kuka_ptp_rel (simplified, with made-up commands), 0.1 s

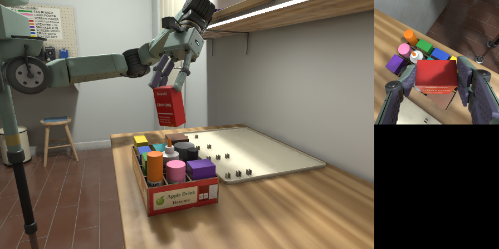R joints -27 93 65 93 50 96 68, 607 -262 1025, -44 -43 -79, -59 80 -11, 56. Torso joints 614. Base. Camera 495 -831 1082, 26 93 -26, 96 -27 2

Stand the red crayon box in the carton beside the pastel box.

PTP_REL {A1 1.30, A2 0.32, A3 0.48, A4 -0.93, A5 -0.48, A6 2.37, A7 2.09}
GRIP(46.2)
